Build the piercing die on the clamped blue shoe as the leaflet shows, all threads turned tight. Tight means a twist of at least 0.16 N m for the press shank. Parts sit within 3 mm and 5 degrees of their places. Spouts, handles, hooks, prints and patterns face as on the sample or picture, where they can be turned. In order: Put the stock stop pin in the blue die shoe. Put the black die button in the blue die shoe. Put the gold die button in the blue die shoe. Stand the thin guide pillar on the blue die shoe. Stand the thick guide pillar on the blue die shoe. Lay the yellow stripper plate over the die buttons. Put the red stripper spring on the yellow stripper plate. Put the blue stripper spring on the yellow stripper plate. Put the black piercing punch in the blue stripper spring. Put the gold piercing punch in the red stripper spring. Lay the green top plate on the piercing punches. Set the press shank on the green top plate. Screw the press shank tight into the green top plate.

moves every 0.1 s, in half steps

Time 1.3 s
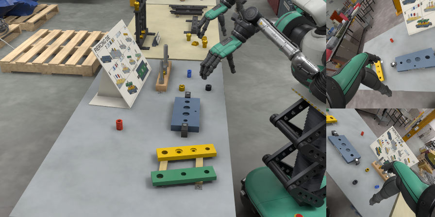C530 R557631639500600500403500475096t515488623i521606624m504606625r487607622l472604602e609636704 L549632537500600500597500526096t515512623i521394624m504394625r487393622l472396602e624617484

hold
Rm500498500
Ri498500500m500481499r500489501l500498501
Ri496500500m500456485r500458494l502476507
Ri495500500m502445462r502437467l506446496
Rm502458456r503449447l507439468
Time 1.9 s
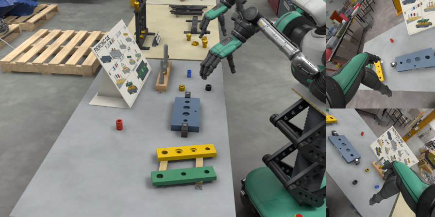C530 R557631639500600500403500475077t515488623i517605624m505553600r488551603l476563606e609636704 L549632537500600500597500526096t515512623i521394624m504394625r487393622l472396602e624617484

Ri498500500m502482468r502476456l505460455
Rr501496479l501489465
Rm500499494l500501483
Ri500499500m500500496r500501495
R491504504502500500500t500506501i500494501l501500496 L506500489
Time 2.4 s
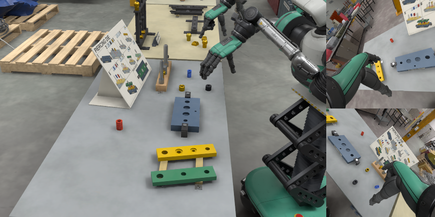C530 R556631639499600500403500475071t515488623i516604624m506544575r490540568l478539561e609636704 L549632537500600500597500526096t515512623i521394624m504394625r488393622l472396602e624617484

R477512512504500501500t500511501i500489501 L513502474500498500500
R457524522506502501500t500512501i499485501r500500499 L522506451500496500500
R436534532508502502500t500513500i500486500 L533510431500494500500
R425542538509502504500t500513500i500487500 L540512416500494500500
R421544539511502504500t500513500i500488500 L543512411500494500500
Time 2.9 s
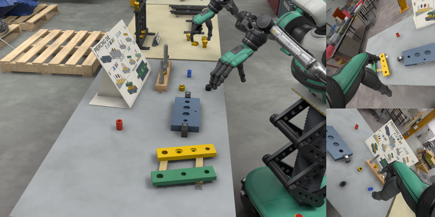C530 R541639647498600507403500477041t515507624i515583625m506544575r490540566l479539559e610637705 L557635521500600500595500530096t515512623i521394624m504394625r487393622l472396602e635621475

R418544540513504505500t500513500i500487500 L543512409500494500500e577514455
R416544542513504505500t500511500i500488500 L543512409500492498500e577510461
R416546542511502504500t500510500i500489500 L543512409500492498500e578510467
R416546542511502504500t500509500i500496500 L543512409498492500500e581508472
R416546540513502505500t500505500i500498500 L543512409498494500500e580510478
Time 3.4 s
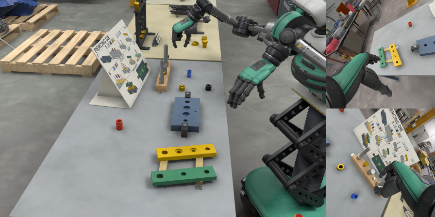C530 R519651658497598518402500479018t515523624i515569625m506544575r490540566l479539559e605642701 L569638496500600500593500537096t515512623i521394624m504394625r487393622l472396602e656624465

R419548538513504505500t501509498i501488497m500500498r500500499l500500499 L545512409500494500500e579510484
R425550536511504504500t500501500i500497500m500499500r500499500l500500501 L543512409500492500500
R436554532509502504500t500506499i500495499r500500499l500500501 L543512411500492500500
R457548522507500504500t501518495i502486495m500500498r500501498l500500498 L542512415500494500500
R480536510t500501500i500499500m500501500r500501500l501500500 L538510422500494500500
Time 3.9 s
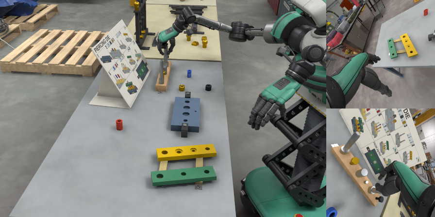C530 R503665667495596526402501481000t516537622i517555622m506543573r490541564l479539558e599647695 L580642473499600500591500542096t515512623i521394624m504394625r487393622l472396602e677627462

R494522501t500495502i499507502r500500501 L531508439
Rt499489503l500500501 L519504459498496500500
L510502480
hold
L500500500
hold
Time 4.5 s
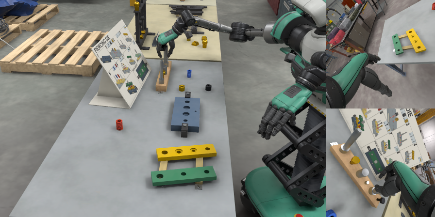C530 R503667667495596527402500481013t515527624i515566625m506544574r490540566l478539559e600648695 L584643465500600500590501544096t515512623i521394624m504394625r487393622l472396602e683627463

hold
R504518503
R504540503
R504560503
R502564502
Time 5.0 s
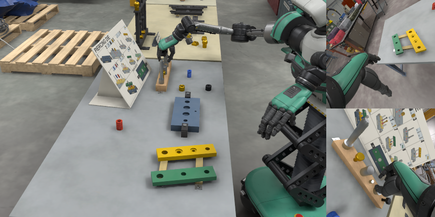C530 R503676667495596527402500481013t515527624i515566625m506544574r490540566l478539559e602649697 L584643465500600500590500544096t515512623i521394624m504394625r487393622l472396602e683627463

R500554500
R500536500
R500518500
hold
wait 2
Rt500506500i500495500
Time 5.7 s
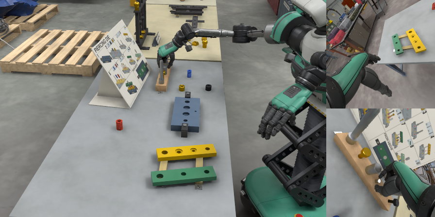C530 R503683667495596527402500481013t515527624i515566625m506544574r490540566l478539559e604651697 L584643465500600500590500544096t515512623i521394624m504394625r487393622l472396602e683627463

hold
Ri500495500
Rt500504500i501495500
Rt500504500i501495500
Rt500504500i500498500
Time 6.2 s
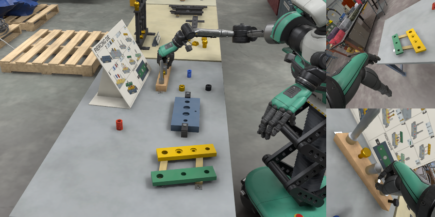C530 R503683667495596527402500481004t515533625i516560626m506544574r490540566l478539559e604651697 L584643465500600500590500544096t515512623i521394624m504394625r487393622l472396602e683627463

Rt501510497i501490497m500499499r500500499
Rt502520492i503480491m500500497r500500497l501500497
Rt503528487i505471486
Rm500500497r500500497
Rt503528487i506472486m500500497r500500497l501501497
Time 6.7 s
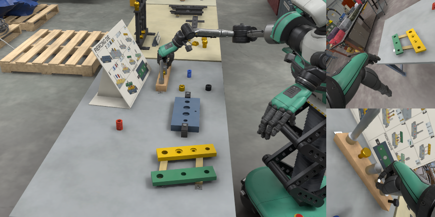C530 R503683667495596527402500481000t515536624i517558625m506544571r490540563l479539557e604651697 L584643465500600500590500544096t515512623i521394624m504394625r487393622l472396602e683627463

Rm500500497
Rt503527488m500500497r500500497
Rm500500497r500500497l500500498
hold
R502488500m500500497r500501498l500500498
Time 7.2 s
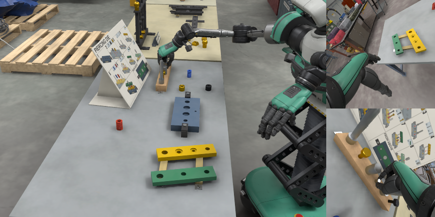C530 R503683667495596527402500481000t515536624i516558625m506544567r490540559l479540553e604651697 L584643465500600500590500544096t515512623i521394624m504394625r487393622l472396602e683627463

R502470500
R503446496m500500497r500501498l500501499
R506424489500498500500
R518420471500496500500
R535434448500496500500m500501499r499501499l500501499
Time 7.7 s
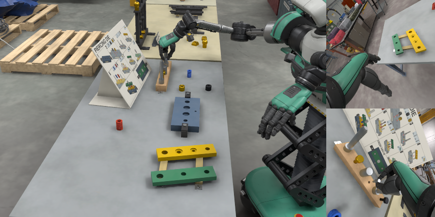C530 R505668664494596526402499480000t515536624i516558625m506544563r491541557l479541552e601648697 L584643465500600499590501544096t515512623i521394624m504394625r487393622l472396602e683627463

R547460428500496500500
R553484419500496498500e492512488
R555500413500496498500
R551506410
R548508408498496500500
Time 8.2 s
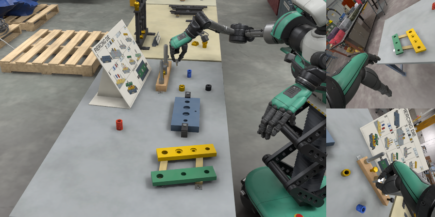C530 R518664643493596527403500476001t515536624i516558625m506545563r490542556l478542551e598650693 L584643465500600499590500544096t515512623i521394624m504394625r487393622l472396602e683627463

R544508405498496500500
R542508405500496498500e467506461
R538506404500496498500e464500456
R532506403500496500500e463492454
R528508402500496500500e459486449
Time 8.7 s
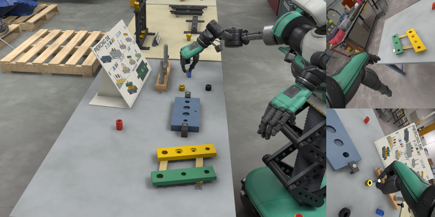C530 R528666617492596526404500473001t515536624i516558625m506545563r490542556l478542551e590651682 L584643465500600499590500544096t515512623i521394624m504394625r487393622l472396602e683626463

R524508401500496500500e459482443
R521508400498496500500e460478437
R517506399498496500500e463472433
R513506398500496500500e466476428
R509506398500496500500e469474420
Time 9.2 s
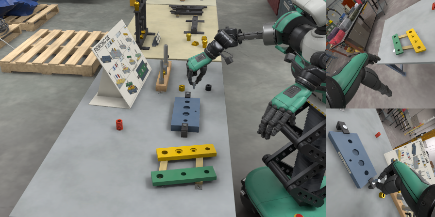C530 R533668590492596526405500470001t515536624i516558625m506545563r490542556l478542551e579645665 L584643465500600499590501544096t515512623i521394624m504394625r487393622l472396602e683627463

R507510397498496500500e474474419
R503514405498496500500
R503524415
R502528439
R502528470
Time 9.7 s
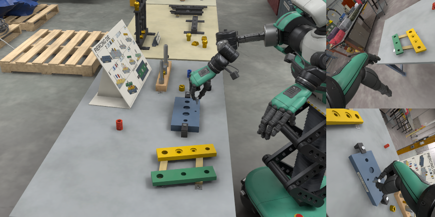C530 R534673566492596526405501467001t515536624i516558625m506545563r490542556l478542551e575642645 L584643465500600499590500544096t515512623i521394624m504394625r487393622l472396602e683627463

R501520494500498502500
R502510502
hold
R500500500498500500500
hold
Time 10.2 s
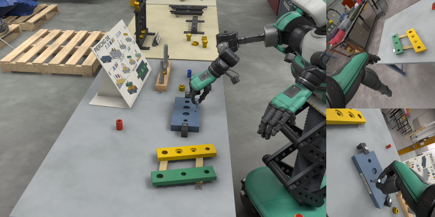C530 R534676565491596525406500467001t515536624i516558625m506545563r490542556l478542551e575643645 L584643465500600500590500544096t515512623i521394624m504394625r487393622l472396602e683627463

R500498500
hold
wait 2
R498502502499500504500
R496508501499500506500
R498514502
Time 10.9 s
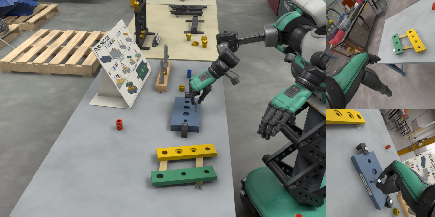C530 R533677565489596524406497467001t515536624i516558625m506545563r490542556l478542551e575644645 L584643465500600500590500544096t515512623i521394624m504394625r487393622l472396602e683627463

R498518502499500504500
R500518502
R500516500
R500510500
hold
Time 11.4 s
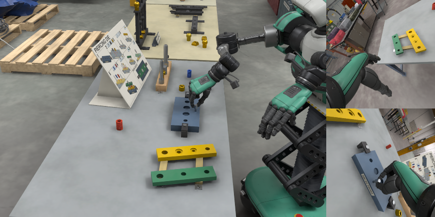C530 R533680565487596524406495467001t515536624i516558625m506545563r490542556l478542551e576645646 L584643465500600499590501544096t515512623i521394624m504394625r487393622l472396602e683627463

hold
hold
R500502500t502514495i503485494
R502500500t501500500i500499500
Rt500499500i500501500
R500498500t500499500i500501500
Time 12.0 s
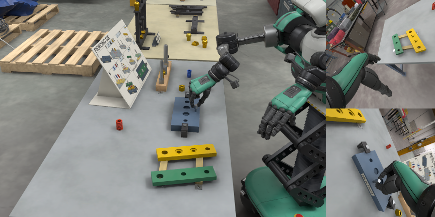C530 R533680565487596524406496467004t515534624i516560626m506545563r490542556l478542551e576645646 L584643465500600500590500544096t515512623i521394624m504394625r487393622l472396602e683627463

R500494500t500498500i500501500
R500488500t500498500i500502500
Rt500497499i499503499
Rt500497500m500500501r500500501
Rt500498500i499502500m500501503r500498503l500499501
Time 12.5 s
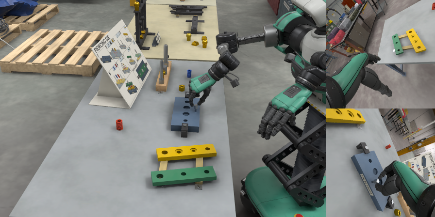C530 R533679565487596524406496467008t515531624i515563625m506545563r490542556l478542551e576645646 L584643465500600500590501544096t515512623i521394624m504394625r487393622l472396602e683627463

Rm500499506r500499506l501498505
R500496500t500502500i500499500m500498510r500499509l501498509
R500488500t500504500i500495500
R500482502i501495500
R500486502496500497500t500503500i501495500l500500501
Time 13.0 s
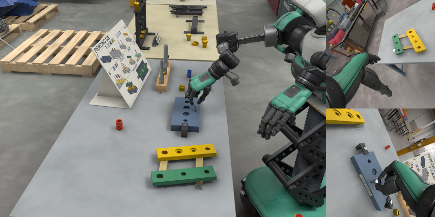C530 R533677565487596524406496467004t515533624i515560626m506543573r490540566l479539560e575644646 L584643465500600500590500544096t515512623i521394624m504394625r487393622l472396602e683627463

R500494502489500494500t500503500i501495500m500500501
R500498502482500490500i500495500
R497498504478500489500t500503500i500495500
R497500504478500489500t500503501i500495500
R497500504480500490500t500503501i501496500e508520522
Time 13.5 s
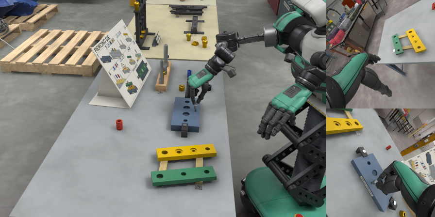C530 R533676565495599509406498467000t515537624i516554626m506543574r490540566l479539560e576646652 L584643465500600500590500544096t515512623i521394624m504394625r487393622l472396602e683627463

R500498502486500491500t500504500
R500500502491500494500t500504499
R500502500t500506498i501493498m500500499l500500499
R500506500498502500500t501512496i502487495m500500497r500500497l500500497
R500514500t501511496l501500497
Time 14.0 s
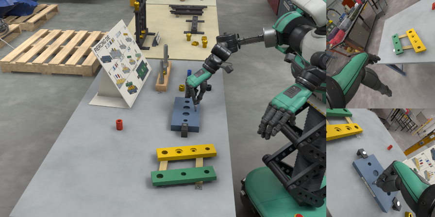C530 R533677565500600501405500467000t515540624i517551625m506543573r490540565l478539559e577648654 L584643465500600500590500544096t515512623i521394624m504394625r487393622l472396602e683627463

R500524502t500504499i500495499m500500497r500500497
R501532504500500498500t501507498i501493498m500500497r500500497l501501498
R501542504t501508498i501491497m500500497
R499550506503500496500t502509497i502490496m500500497r500501498l500501498
R499554506505500495500t502510496i502490496r500501498
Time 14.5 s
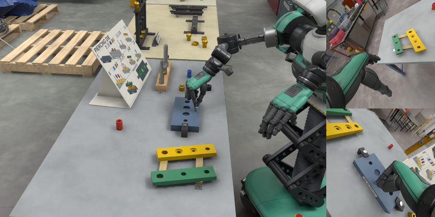C530 R533680566499600500405499468000t514540624i517549625m507543568r490540561l479540555e578650655 L584642465499600499590501544096t515512623i521394624m504394625r487393622l472396602e683627463

R499548506t502512496i502489496m500501498l500500498
Rt502513495i502488495m500501498r500501498
Rt501514495i501486494l500500499
hold
R502534500t500514495i498485494m500500499r500501499l500501499
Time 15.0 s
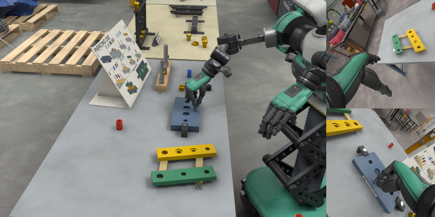C530 R532682566499600500405499468000t516541624i525548625m507545566r490542559l478540553e578650655 L584643465499600499590501544096t515512623i521394624m504394625r487393622l472396602e683627463

R502518500t500504498i494496498m500500501r500500501l500500501
R498496510t502481502i493516502m500499505r500500502l501498503
R501472533t504466502i494534502m500499508r500498507l501498504
R509454563t504467502i496536500m500499507l500499502
R523458584i496528498l500500502 L503494507500500500500
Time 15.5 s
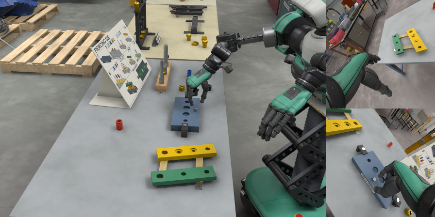C530 R534677571501600501405501468028t515517625i517575627m507543573r490540564l479539557e578648660 L583643465500600500590500544096t515512623i521394624m504394625r487393622l472396602e683627462

R534476593i498511499r500500502l500500502
R535492589t500498500i499502500
R531498580l500500502
R521500557
R513500537i500499500 L500500502
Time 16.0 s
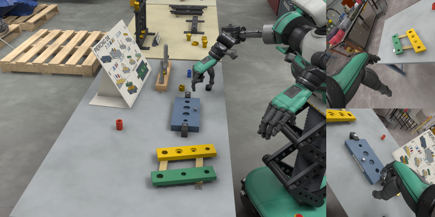C530 R542674592500600501405501468040t515509624i515585625m507543574r490540566l478539559e587646680 L584643465500600500590500544096t515512623i521394624m504394625r487393622l472396602e683627463

R507500518
hold
hold
hold
hold
Rt500498500i501503500m499500504
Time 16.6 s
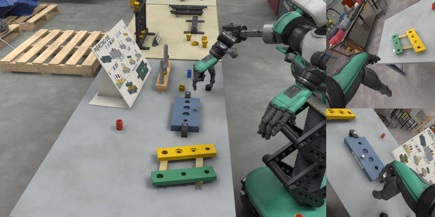C530 R543674594501600502405501468040t515509624i515584625m507543574r490540566l478539559e588646682 L584643465500600500590500544096t515512623i521394624m504394625r487393622l472396602e683627463

Rt500491501i503510501m499505523
Rt500484500i506517500m498528544
Rt500482498i506517498m499552544
Rt500487498i506511498m500552527
Rm503538508
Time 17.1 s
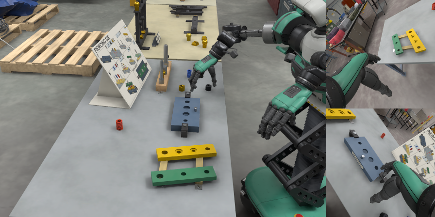C530 R543674594501600502405501468091t515490624i522604624m504588625r490540566l478539559e588646682 L584643465500600500590500544096t515512623i521394624m504394625r487393622l472396602e683627463

Rm502518500
hold
R502500502500498500500t500502501i500495502m500497500
R507500518500494500500t500508501i500489501m500490500
R513502537498490500500t500513501i500488501m500488500
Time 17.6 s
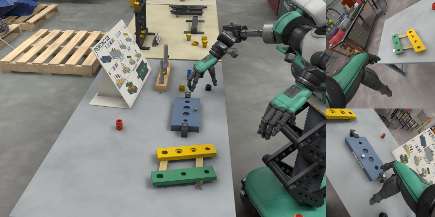C530 R544674596501600502406501466096t515490623i524600626m506601626r490540566l478539559e589645684 L584643465500600500590500544096t515512623i521394624m504394625r487393622l472396602e683627463

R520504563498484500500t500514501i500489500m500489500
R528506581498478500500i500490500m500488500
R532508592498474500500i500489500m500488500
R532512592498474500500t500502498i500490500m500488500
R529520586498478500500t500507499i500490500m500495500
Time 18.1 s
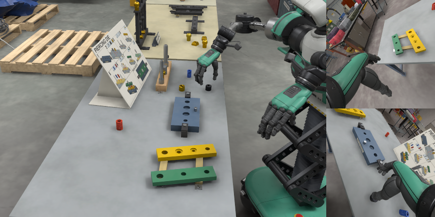C530 R551676617500600500415500448063t515504625i524583626m506582625r490540566l478539559e610637705 L584643465500600500590500544096t515512623i521394624m504394625r487393622l472396602e683627463

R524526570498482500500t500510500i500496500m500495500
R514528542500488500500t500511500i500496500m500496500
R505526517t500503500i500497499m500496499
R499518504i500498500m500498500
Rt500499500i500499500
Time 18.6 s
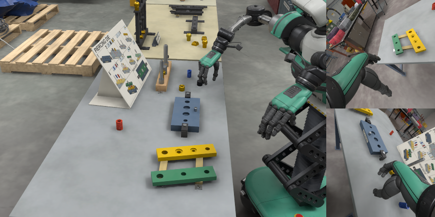C530 R554682627500600500420500440047t515514624i524575625m506576625r490540566l478539559e622630711 L584643465500600500590500544096t515512623i521394624m504394625r487393622l472396602e683627463

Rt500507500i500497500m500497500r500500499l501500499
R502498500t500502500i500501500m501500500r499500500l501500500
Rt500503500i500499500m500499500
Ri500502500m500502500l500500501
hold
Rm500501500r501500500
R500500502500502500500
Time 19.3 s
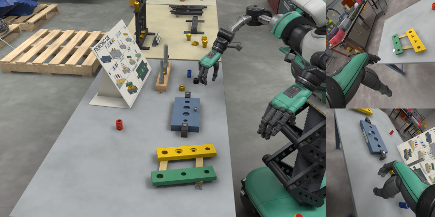C530 R554682627500600500420500440044t515518624i524576625m506576625r490540566l479539560e622630711 L584643465500600500590500544096t515512623i521394624m504394625r487393622l472396602e683627463

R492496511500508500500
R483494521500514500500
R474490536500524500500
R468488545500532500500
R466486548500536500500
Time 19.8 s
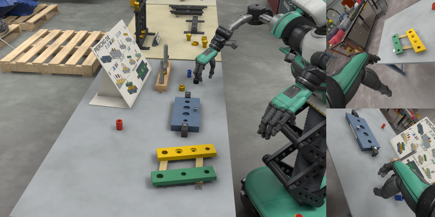C530 R549681633500600500411500455044t515518624i524576625m506576625r490540566l479539560e623629712 L584643465500600500590500544096t515512623i521394624m504394625r487393622l472396602e683627463

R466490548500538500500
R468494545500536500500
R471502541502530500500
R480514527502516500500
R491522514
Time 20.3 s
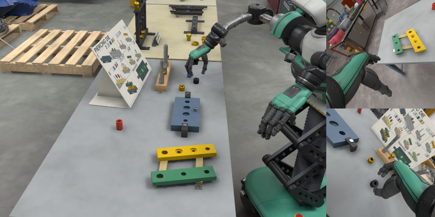C530 R541680644500600500402500481044t515518624i524576625m506576625r490540566l479539560e624629712 L584643465500600500590500544096t515512623i521394624m504394625r487393622l472396602e683627463

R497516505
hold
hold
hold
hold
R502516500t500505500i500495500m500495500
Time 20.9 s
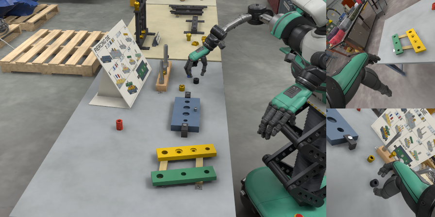C530 R541683645500600500402500481043t515518624i524576625m506576625r490540566l479539560e624629712 L584643465500600500590500544096t515512623i521394624m504394625r487393622l472396602e683627463

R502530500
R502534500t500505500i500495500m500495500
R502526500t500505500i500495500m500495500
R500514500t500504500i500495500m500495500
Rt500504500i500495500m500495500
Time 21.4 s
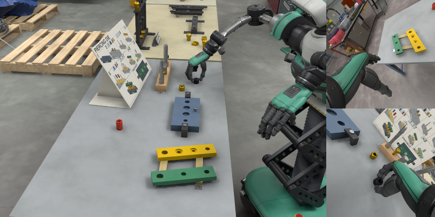C530 R541689645500600500402500481027t515525625i524567625m506567625r490540566l479539560e623630712 L584643465500600500590500544096t515512623i521394624m504394625r487393622l472396602e683627463

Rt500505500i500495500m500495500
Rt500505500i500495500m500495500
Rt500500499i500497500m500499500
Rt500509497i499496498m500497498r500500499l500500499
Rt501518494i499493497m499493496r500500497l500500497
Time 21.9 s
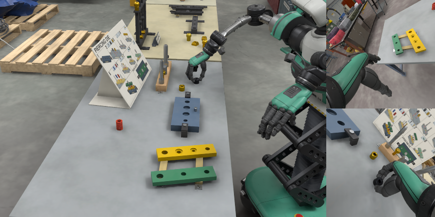C530 R541689645500600500402500481022t515527624i524564625m506564625r490540566l479539559e623630712 L584643465500600500590500544096t515512623i521394624m504394625r487393622l472396602e683627463

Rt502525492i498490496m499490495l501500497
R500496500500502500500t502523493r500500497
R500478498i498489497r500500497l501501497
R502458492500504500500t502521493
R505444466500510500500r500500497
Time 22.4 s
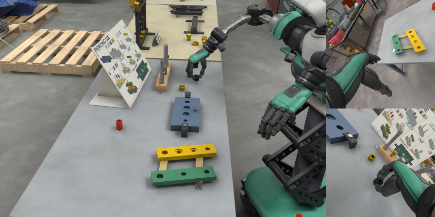C530 R541684644500600500401500484020t515529624i524564625m506564625r491540561l479540555e623629712 L584643465500600500590500544096t515512623i521394624m504394625r487393622l472396602e683627463

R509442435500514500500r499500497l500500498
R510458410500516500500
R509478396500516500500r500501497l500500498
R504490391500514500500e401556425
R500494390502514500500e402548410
